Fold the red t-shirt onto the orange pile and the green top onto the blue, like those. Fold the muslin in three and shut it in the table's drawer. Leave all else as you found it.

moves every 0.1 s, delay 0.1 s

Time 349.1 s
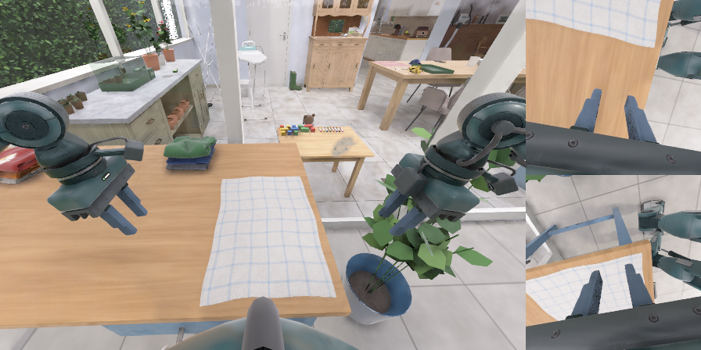C539 R564579310479598500501500400033e631537263 L439579311521598500502500400033e371533262 E500539

B500495500
hold
hold
hold
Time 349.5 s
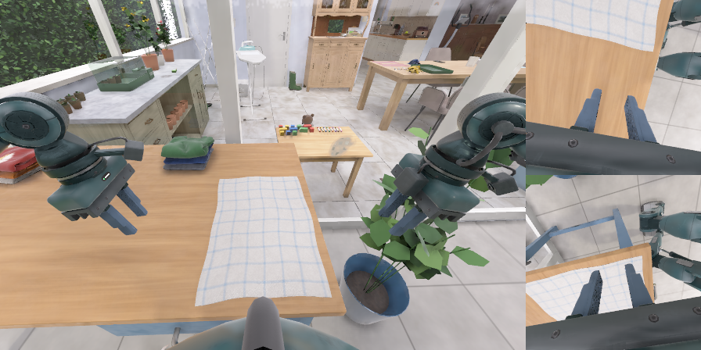C539 R564579310479598500501500400033e632537263 L439579311521598500502500400033e372533262 E500539

hold
hold
R490510495 L510510493
R481520489500500501500 L520520486500499499500
R477524487 L524524483500498499500
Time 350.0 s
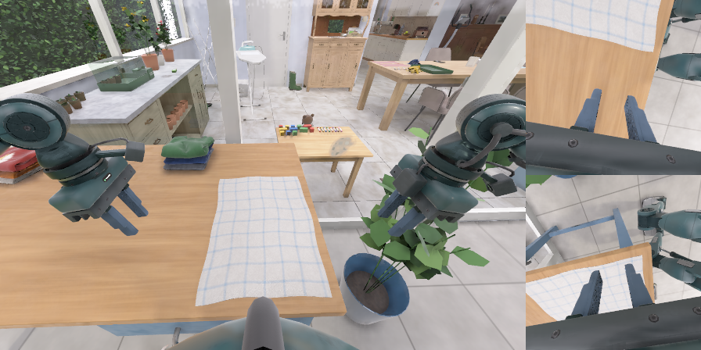C539 R561581309479598500501500400033e631539264 L442581309521598500502500400033e372534263 E500539

R477524487500500502500 L524524483500498499500
R477524487 L525524483500499498500
R477523487500500502500 L524523483500499498500
R477523487 L524523483500498499500
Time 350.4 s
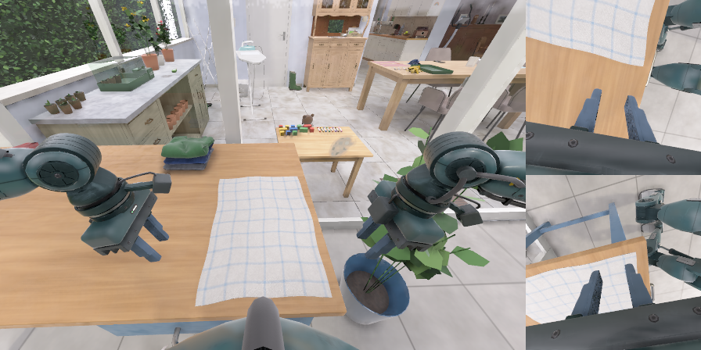C539 R551592303477597500501500400033e629542269 L453592302523597501504500400033e374536268 E500539

R477523487 L524524484500498499500
R477523487500500501500 L524524484500499498500
R477524487500500502500 L524523483500499498500e511507521
R477524487 L524523483500499498500e515507524
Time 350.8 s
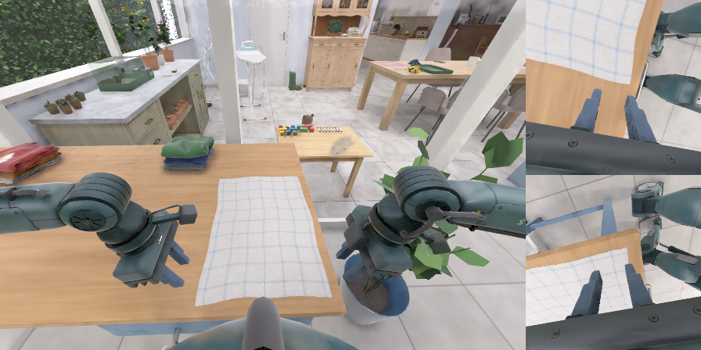C539 R541602298476597500501500400033e625547275 L463602295525597502507500400033e378539277 E500539

R479522488500499502500e488511516 L522522485500499499500e516511523
R487513493 L514514491500499499500
hold
R500500499
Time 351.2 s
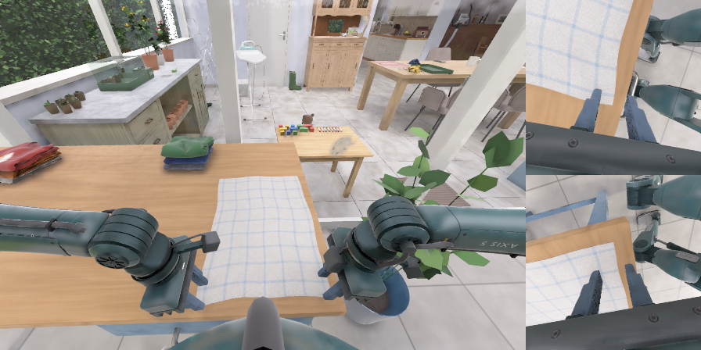C539 R534609294474597500502500400033e622550280 L471609290526597502508500400033e383542283 E500539

hold
hold
hold
R500507500 L500507500
R500515500 L500514500
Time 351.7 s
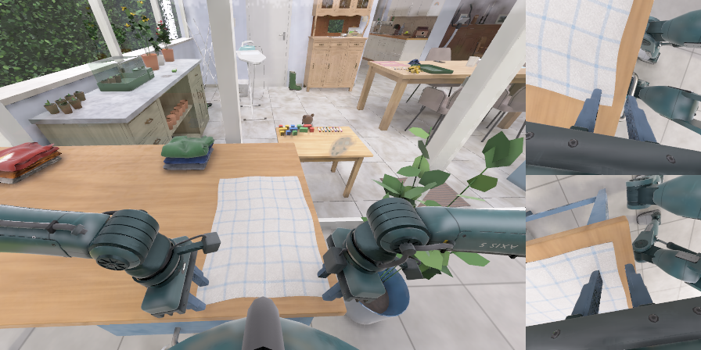C539 R534609294474596500502500400033e622550280 L471610290526597502508500400033e383543283 E500539

R500518500 L500517501
R500516500 L500516502
R500512500 L500512501
R500508500 L500508500
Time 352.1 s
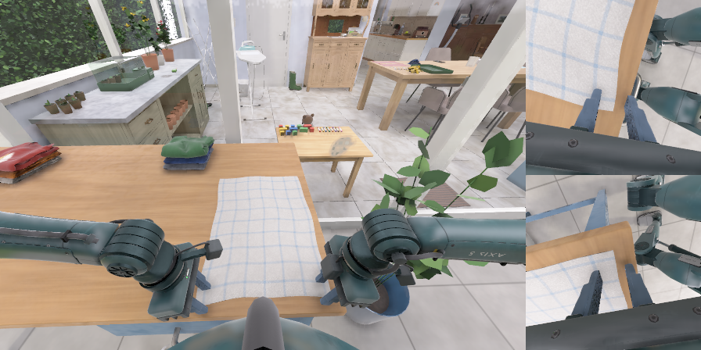C539 R534616294474596499502500400033e621554280 L471617290526597502508500400033e384547284 E500539

R500506501 L500506500
R500505501 L500505500
R500503500 L500503500
hold
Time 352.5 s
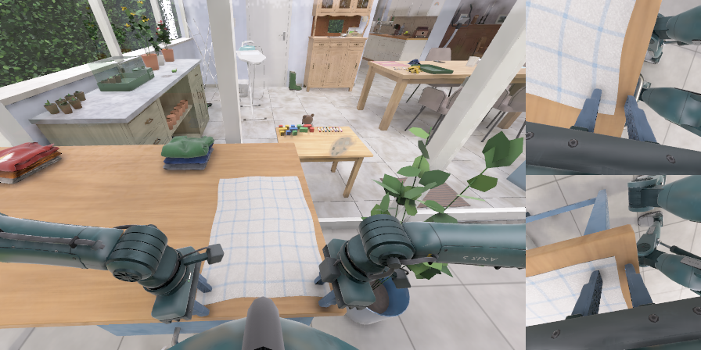C539 R534619294474596500502500400033e621554280 L471619290526597502508500400033e384548284 E500539

hold
R500502501500500500495 L500501501500500500494
R500502502500500500489 L500501502500500500489
R500501502 L499501503
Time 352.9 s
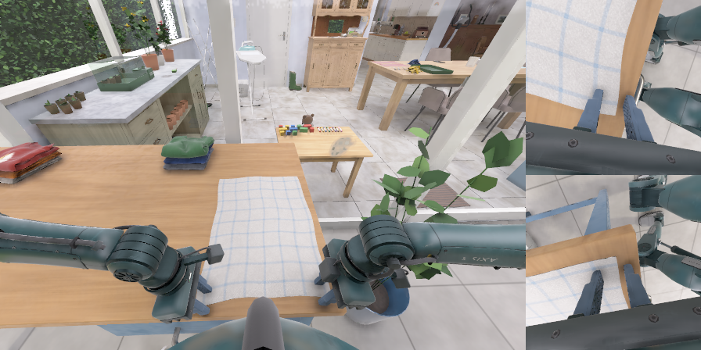C539 R534619294474596500502501400022e621554280 L471619291526597502508500400022e384548284 E500539

R500501502499501500494 L499501503500500500494
L500501503
R501502503499500500494 L500501503500500500493
R501502503 L499501504
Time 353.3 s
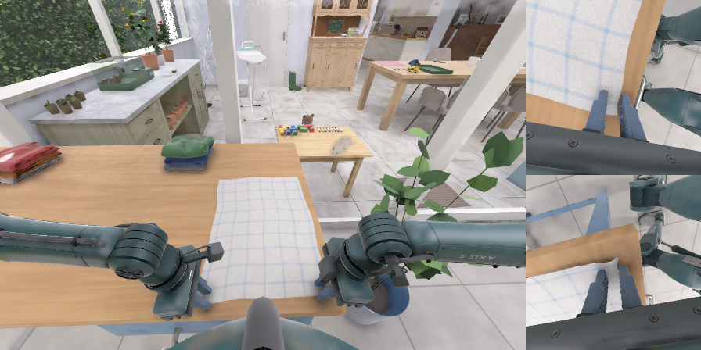C539 R534619295474596500501500400013e621554280 L471619292526596503508500400011e384548284 E500539

R500502504500500499495 L499501504500499501497
R500502504 L499501504
R501502504 L500501504499500500495
R501502503 L500501503
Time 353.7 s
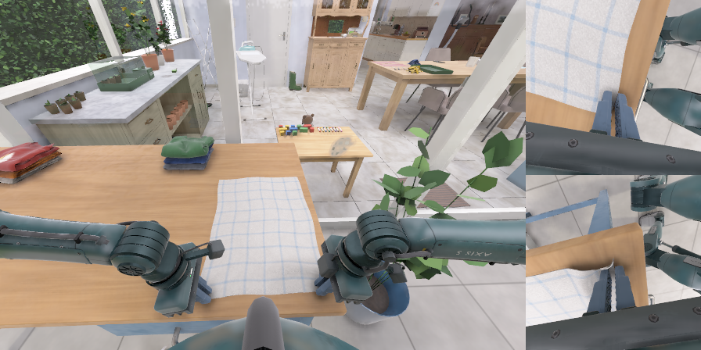C539 R534619296474597500502500400008e621554281 L470619293526597502508500400000e384547284 E500539

R501502503 L500501503500500500500
hold
hold
hold
R500499501 L499499501
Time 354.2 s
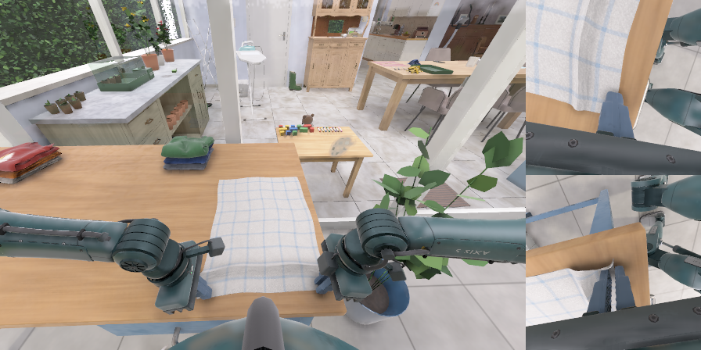C539 R534619297474597500502500400008e620554281 L470619294526597502508500400000e384547284 E500539

R500497501 L499496501500500500530
R500494501500500500495 L500493503
R500492500 L500493505
L500495504
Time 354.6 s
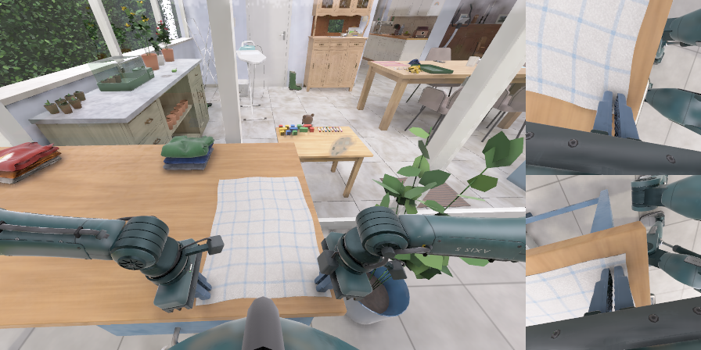C539 R534617297474597500502500400001e621553281 L470617295526597502508500400015e384546284 E500539

R500498500
hold
hold
R500500501500500497510 L500500500500500503500
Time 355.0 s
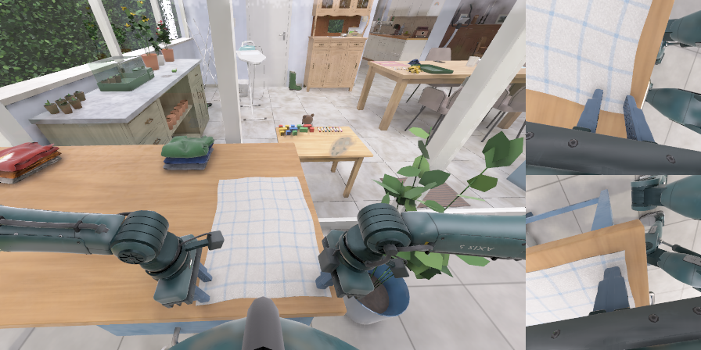C539 R534616297474597500502500400000e621553281 L470616295526597502508500400030e384546284 E500539

R500500502500500494520 L500500501500500506505
R500501503500500493500 L500501501499500507500
R501501503500500493520 L500501501499500507506
R500500503500500493500 L500500501500500507500
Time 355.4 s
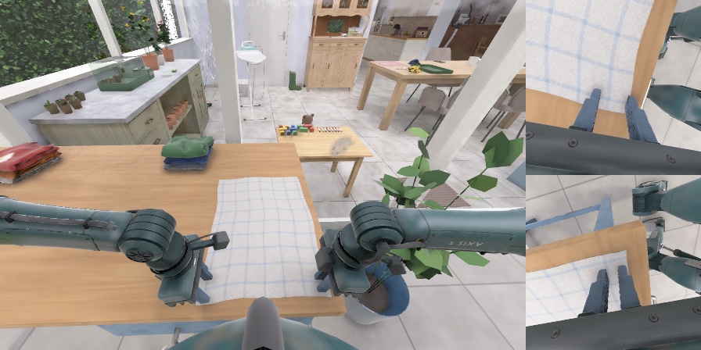C539 R534616298482598500502500400024e617553286 L470616295518598501508500400037e388545289 E500539

R500500503500500493512 L500500500500500507503
R500500502500500493500 L500501500499500507500
R500500502501500494500 L500501500499500507500
R500501501501500496500
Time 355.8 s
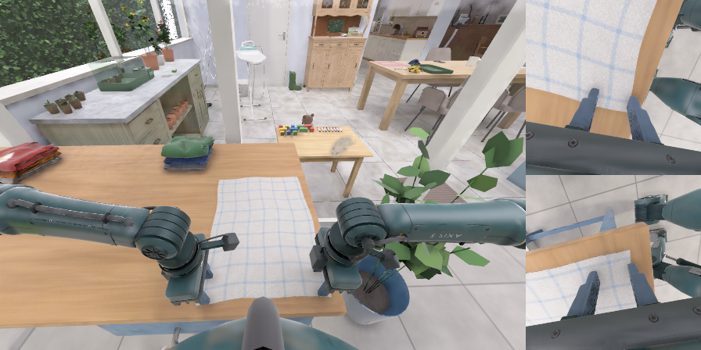C539 R534616299493600500502500400040e612553291 L470616296507600501508500400040e394544295 E500539

L500501500
R500503500 L500503500
R500505500 L500504500
R500505500 L500505500
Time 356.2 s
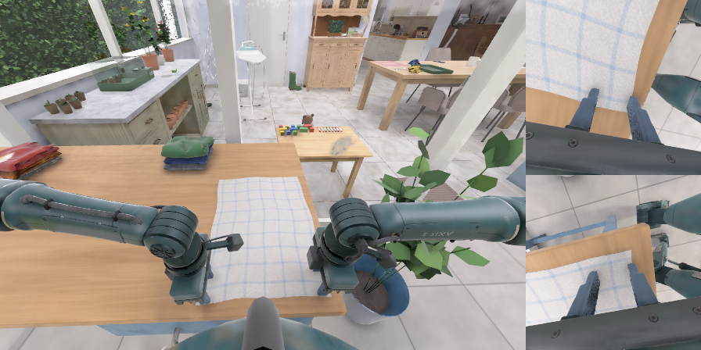C539 R534617299495600501502501400040e611554292 L470617296505600500508500400040e394545295 E500539

R500504500 L500505500
R500504500 L500504500
R500503500 L500503500
R500503500 L500503500
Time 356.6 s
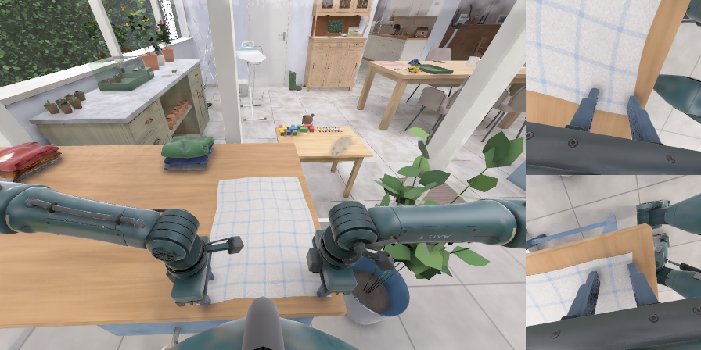C539 R534619299495600500502501400040e611554291 L470619296505600500508500400040e395546295 E500539

R500503500 L500503500
hold
hold
R500502500499500500496 L500502500500500500496
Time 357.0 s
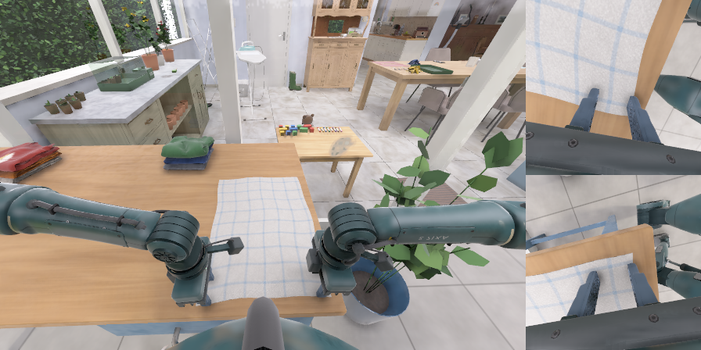C539 R534619300495600500502501400040e611555292 L470620296505600501508500400040e395546295 E500539

hold
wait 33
L500502501
hold
hold
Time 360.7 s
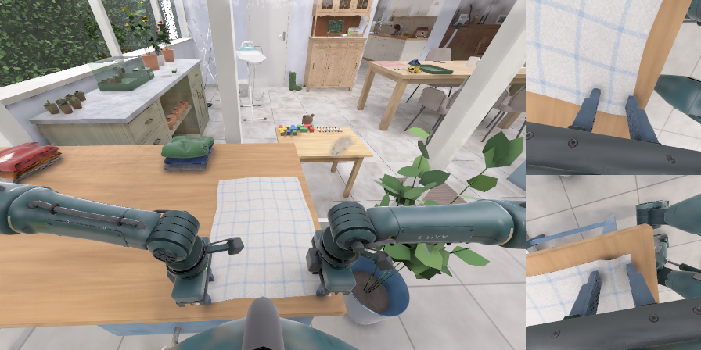C539 R534619300495600500502500400036e611555292 L470620296505600501508500400036e395546295 E500539

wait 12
R500502500500500500496 L500502501500500500496
R500502501
hold
hold
hold
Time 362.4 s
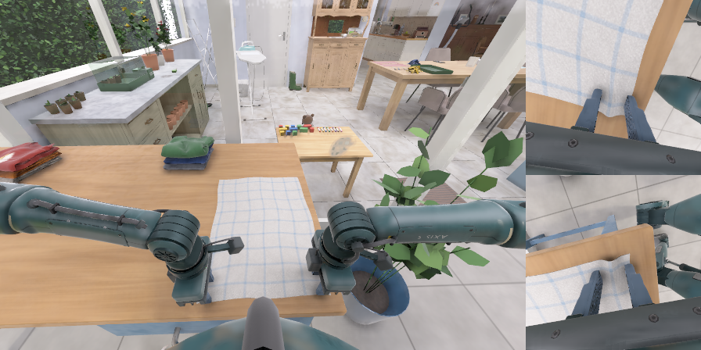C539 R534619300495600500502500400032e611555292 L470620296505600501508500400032e395546295 E500539

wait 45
R500502500500501500496 L500502500500500500496
hold
R500502501 L500502501500500500497
hold
hold
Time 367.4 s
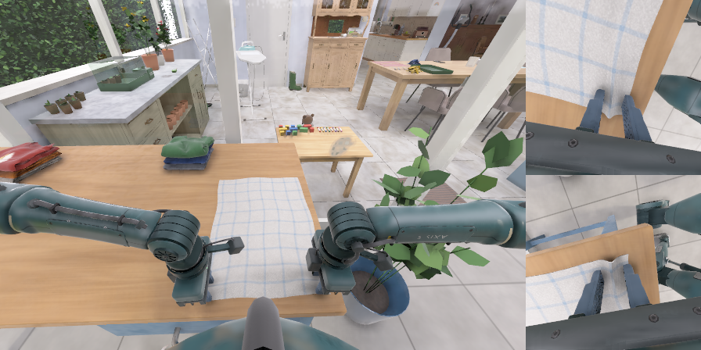C539 R534619300495600500501500400028e611555292 L470620296505600501508500400026e395546296 E500539

hold
hold
hold
L500502500500500500503
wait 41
R501502500500500500496 L500502500500500500495
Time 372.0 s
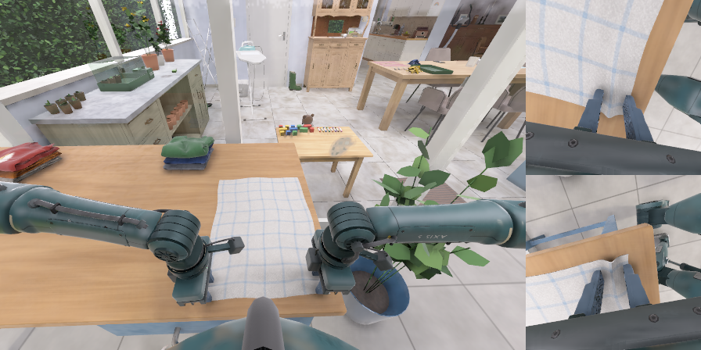C539 R534619300495600500501500400028e611555292 L470620296505600501508500400028e395546296 E500539

hold
R500502501
R500502501500500500497
R500502500500500500490
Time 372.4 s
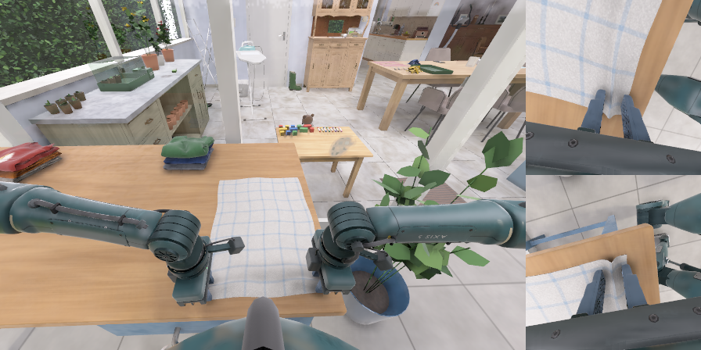C539 R534619300495600500501500400022e611555292 L470620296505600501508500400024e395546296 E500539

hold
R501502500500500500509
R501502500500500500505 L499502501500500500496
R500502500
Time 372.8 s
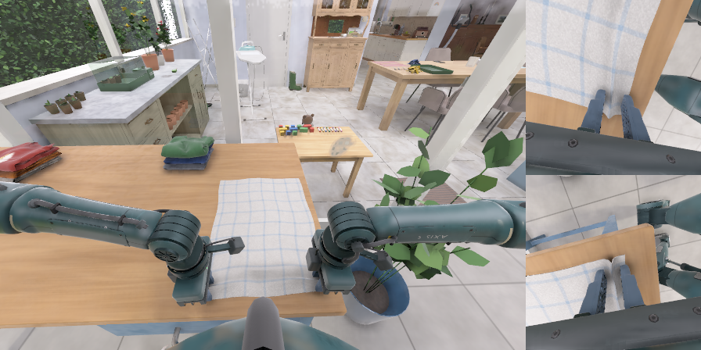C539 R534619300495600500501500400021e611555292 L470620296505600501508500400020e395546296 E500539

hold
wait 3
R500502500500500500493 L500502501500499500493
hold
hold
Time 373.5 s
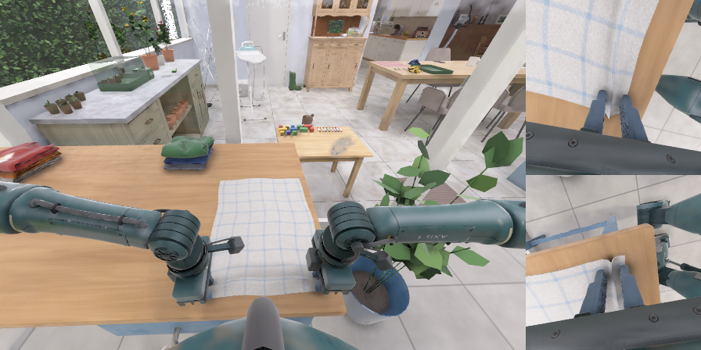C539 R534619300495600500501500400014e611555292 L470620296505600501509500400016e395546296 E500539

hold
R500502500500500500495 L500502500500500500495
hold
L499501499
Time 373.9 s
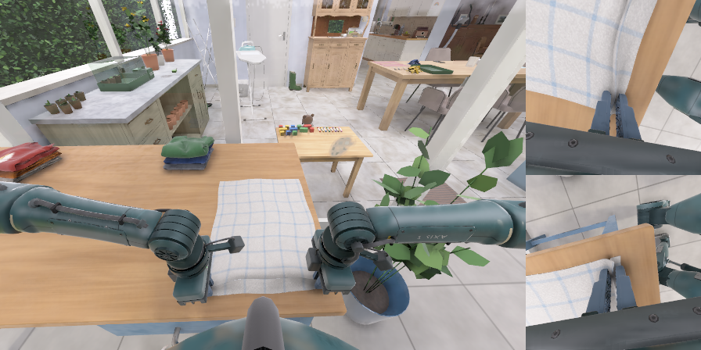C539 R534619300495600500501501400007e611555292 L470620297505600501509500400007e395546296 E500539

hold
R500501500499500501495 L500501500499500500495
hold
R500501501500500500500
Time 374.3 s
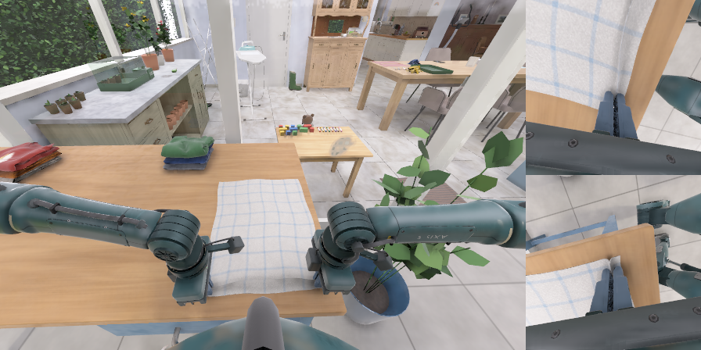C539 R534619300495600500501500400003e611555291 L470619296505600500509500400002e395546296 E500539

hold
hold
hold
hold
R500494502498500501500 L500493502498500499500
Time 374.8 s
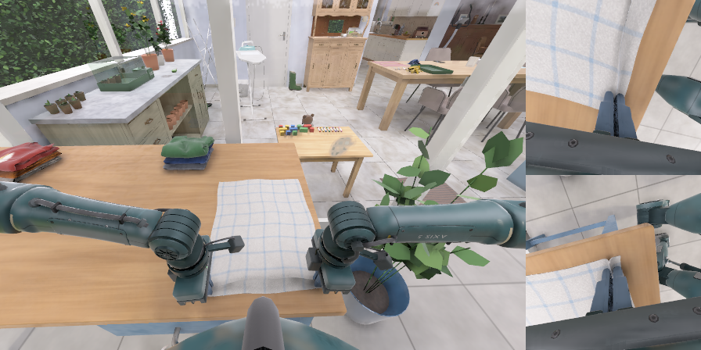C539 R534619300495600500501500400003e611555292 L470620296505600500509500400002e395546296 E500539

R500486505496500501500 L500486505496501498500
R500482507495500501500 L500483507496501498500
R500483509495500501500 L500483508495500499500
R500484511495500501500 L499483511495500499500
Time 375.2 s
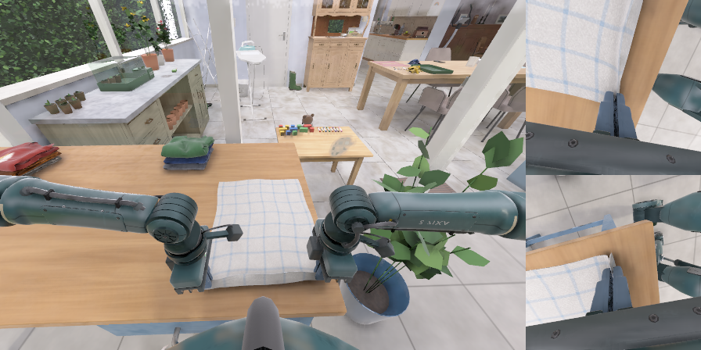C539 R534613303493600493501493400002e611551292 L470613299507600494508493401002e393543294 E500539

R500484512495500501500 L499484513495500499500
R500485513495500501500 L500486514495500498500
R500486515495500501500 L500487514495500498500
R500488516495500501500e498497503 L500488516495500499500e503492502
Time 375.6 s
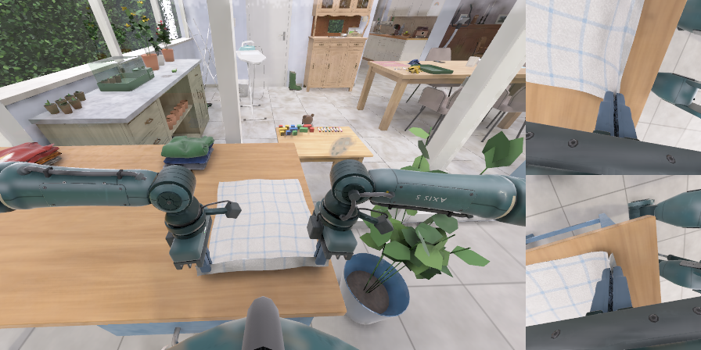C539 R534606309492599486501486401002e610549293 L470606305510599486508486401002e393540294 E500539

R500490517495500501500e494493506 L500489518495500499500
R500492518495501500500 L500490519495500499500
R500492520495501500500 L499492519495500499500
R500493520495500501500 L499494519496501499500
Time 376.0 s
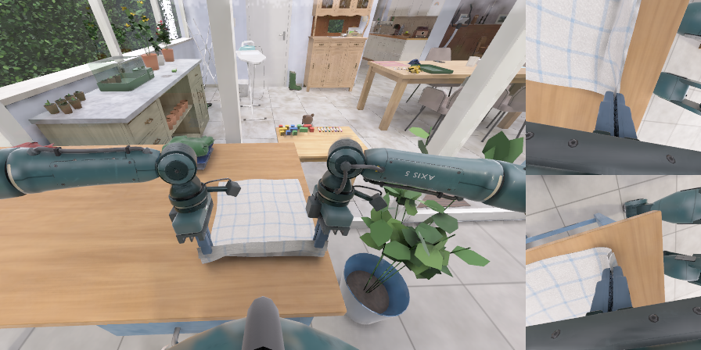C539 R534602316491597478501478402002e607546296 L470602313511597479507478403002e395538296 E500539

R500496520495500501500 L499497519496501499500
R500498520495500501500 L499498520495500498500
R500500520495500501500 L500499521495500498500
R500502520496500501500 L500502520495500499500
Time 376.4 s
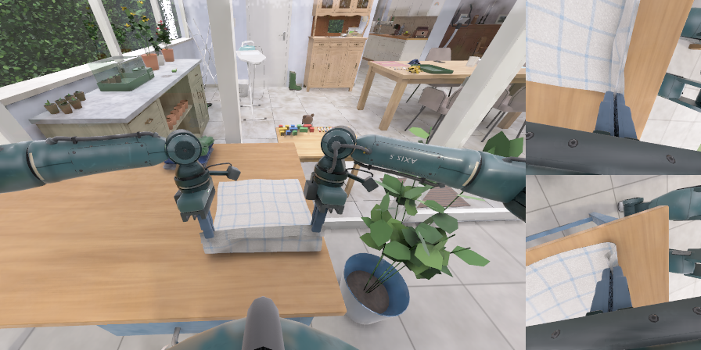C539 R534601325489595471501471404003e602547300 L470601322514595472506471405002e399540299 E500539

R500503519496500501500 L499504519495500499500e511501508
R500505519495500501500 L499505518495500499500
R500507518495500501500 L499506518496500499500
R500509516495500501500 L500509517496500499500
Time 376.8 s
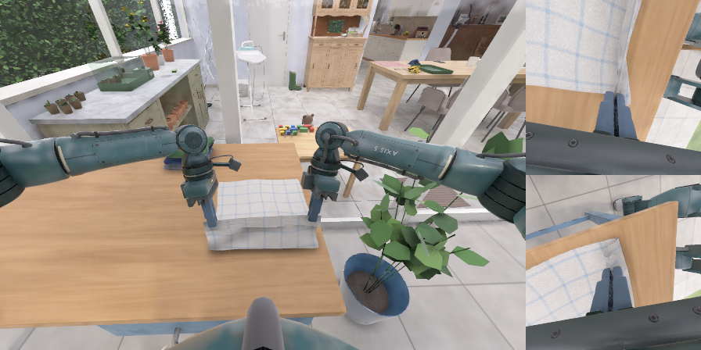C539 R534603333487592464502464407003e596549303 L469603330515592465505464407002e404541302 E500539

R501510515495501500500 L500510516495500499500
R501512514495501500500 L500512514495500499500
R500513513496500501500 L499513513496500498500
R500514511496500501500 L499514511496500498500
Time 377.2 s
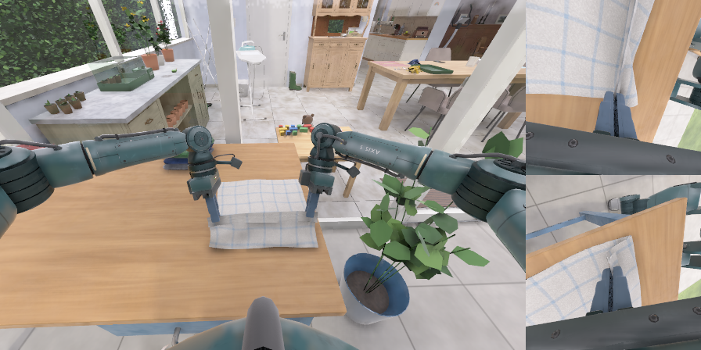C539 R534608340486589457502457410003e590551306 L469608336517589458504457410002e409546305 E500539

R500515510495500501500 L500515509495500499500
R500516508495500501500 L499516508495500499500
R501515505496500501500 L499515506496501499500
R501509503498500500500 L500509503
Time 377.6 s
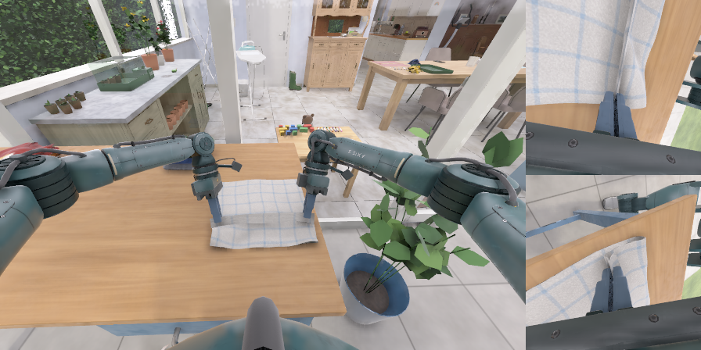C539 R534614343484586451503451413003e583555308 L469615339519586452503451413002e415551307 E500539

L500503501499500500500
hold
R500500500
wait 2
R500500499 L499500497
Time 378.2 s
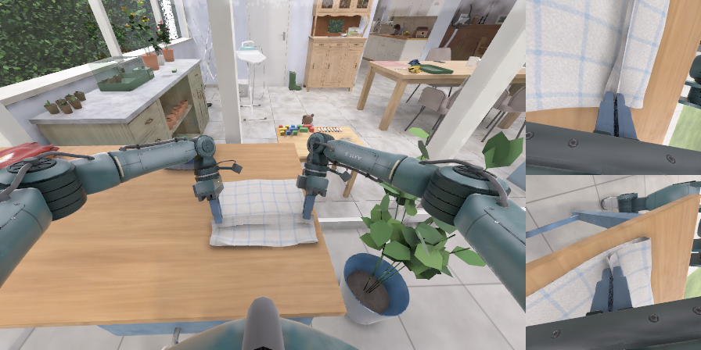C539 R534615343484586451502450413003e582556308 L469615340519585451503450413002e416551307 E500539

R500500498499500500510 L499499495500500500510
R501499499499500500508 L500499497500500500508
R500498501500500500509 L501498500500500500514
R499498503 L500498502
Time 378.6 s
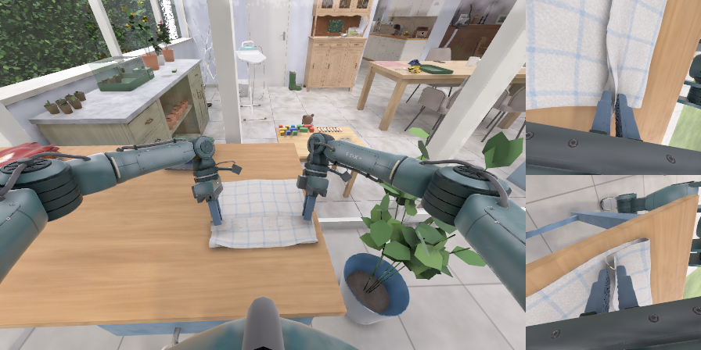C539 R534615343484585450502450414011e582555308 L469615339519585452503450413011e415551307 E500539

R499498504500500500509 L500497504500500500509
R500498505 L500498505
R500498505 L501499506
R500498507 L501499507
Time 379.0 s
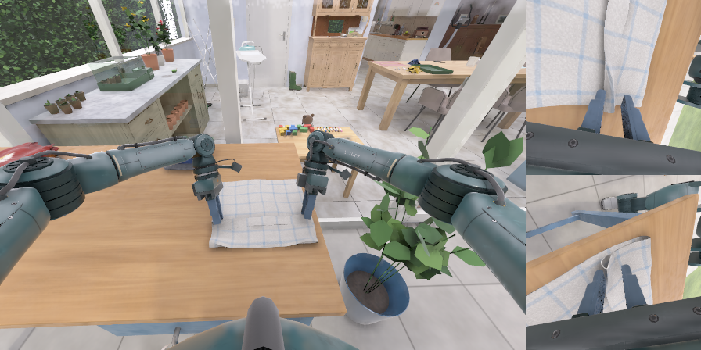C539 R534614345484585450502450413024e580555309 L469614340519585451503450413023e416551307 E500539

R500499509 L500499509
R500498512 L500498511
R500497513500500500503 L500497513500500500503
R500494513 L500494514
